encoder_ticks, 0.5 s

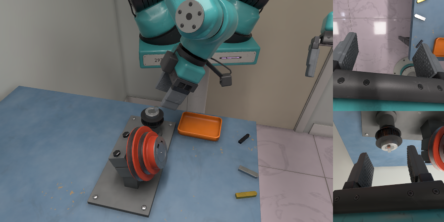R joints -13 41 100 123 -64 -48, 569 -157 130, 8 -48 -87, 99 14 1, 58. L joints -13 27 116 -57 18 -148, 661 159 231, 49 -15 -86, -44 -90 -9, 94. Camera 1033 -188 484, -75 5 -66, 6 100 0
1900,2510,3184,3451,1324,1505,58,1904,2355,3364,1399,2250,364,94

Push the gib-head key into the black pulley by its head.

1889,2456,3169,3581,1332,1402,94,1904,2355,3364,1399,2250,365,94
